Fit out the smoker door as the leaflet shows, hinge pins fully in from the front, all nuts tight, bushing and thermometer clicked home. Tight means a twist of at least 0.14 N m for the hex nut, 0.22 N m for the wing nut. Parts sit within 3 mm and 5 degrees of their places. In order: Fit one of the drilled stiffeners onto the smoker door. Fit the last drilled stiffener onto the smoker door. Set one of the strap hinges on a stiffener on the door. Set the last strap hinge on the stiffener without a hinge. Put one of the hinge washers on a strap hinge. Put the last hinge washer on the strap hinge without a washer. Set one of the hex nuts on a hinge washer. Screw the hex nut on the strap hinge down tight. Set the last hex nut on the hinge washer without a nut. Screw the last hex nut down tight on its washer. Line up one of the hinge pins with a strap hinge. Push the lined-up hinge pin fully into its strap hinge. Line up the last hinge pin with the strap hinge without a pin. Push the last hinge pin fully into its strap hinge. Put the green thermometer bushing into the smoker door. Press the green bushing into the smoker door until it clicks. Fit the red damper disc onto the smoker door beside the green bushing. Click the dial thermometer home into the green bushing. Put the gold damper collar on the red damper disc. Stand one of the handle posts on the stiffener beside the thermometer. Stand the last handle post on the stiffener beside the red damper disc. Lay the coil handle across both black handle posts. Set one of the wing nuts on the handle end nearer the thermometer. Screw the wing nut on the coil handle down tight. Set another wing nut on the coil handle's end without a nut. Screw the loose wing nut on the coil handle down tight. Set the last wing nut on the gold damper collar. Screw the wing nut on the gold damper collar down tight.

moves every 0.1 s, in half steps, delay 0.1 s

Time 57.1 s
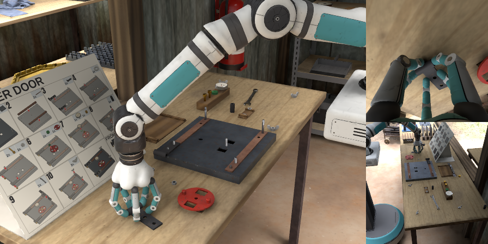C526 R462670474500600500572500430042t500476647i528491647m520524648r480525647l472491647e545549491

Rt500505498i494502498m494495497r506495497l506502498
Rt500514494i484505493m488488492r512488492l516505493
Rt500520490i476508487m482481486r518481486l525508487
Rt500519489i475507486m480481485r519481486l525507486
Rt500515492m480485488r520485489l525504487
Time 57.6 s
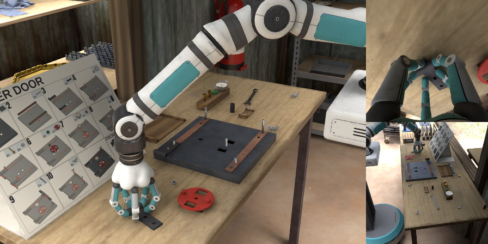C526 R462670474500600500572500430034t500480645i526494646m520518645r479519645l474494646e544549491

Ri475501487m479490489r521491490l525500487
Ri475499487m478492490r522493491l525498488
Ri475498488m477493490r523495491l525497488
hold
R502490500i475497488m475495490r524496491l526496488
R502480500i474496487r525497491l526495487
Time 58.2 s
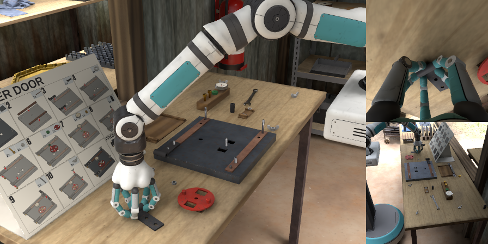C526 R462670474500600500572500430028t500483644i526497645m520513644r479513644l474496645e545549491

R506472503500518500500t500511494i474495487m474496489r526497490l526494487
R514468505500548500500m473496490r527498490l526493487
R523470512500572500500i473494487m472497490r528499490
R535476519500584500500i473493486m472497489l527492486
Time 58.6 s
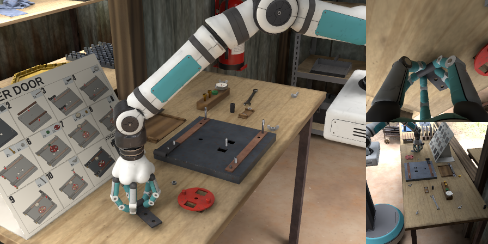C526 R463666475500600500559500419028t500483644i525497645m520513644r480513644l475496645e546545491

R542484524498588500500
R546488524498588500500i473492486l528490486
R546490522500588500500
R546490522500590500500i472491486l528489486
